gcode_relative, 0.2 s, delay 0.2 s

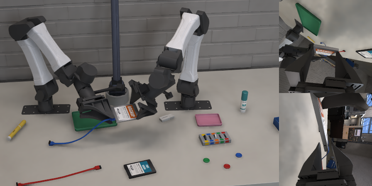R 298 -24 112, 83 40 -40, 33 23 92, 33. L 258 69 120, -2 -76 -65, 87 30 -39, 69. Camera 1703 4 1104, -85 5 -53, 5 100 0

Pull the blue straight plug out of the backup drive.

T1 G91 G1 X1.8 Y0.9 Z5.1 A0.5 B-0.3 C-0.1 S0.0
T2 G91 G1 X0.0 Y0.0 Z0.0 A0.0 B0.0 C0.0 S58.8
